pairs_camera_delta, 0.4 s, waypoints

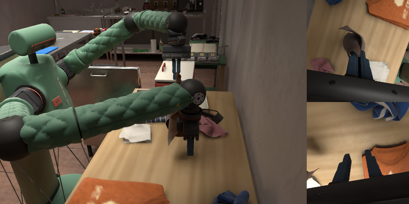R 125 159 846, 5 89 45, -10 46 -88, 30. L 92 -100 994, 0 100 9, -99 -1 10, 3. Base. Camera 746, -4 -89 -46

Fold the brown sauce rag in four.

R: position x=+0 y=+0 z=+0 | L: position x=+0 y=+0 z=+0 grip=+3
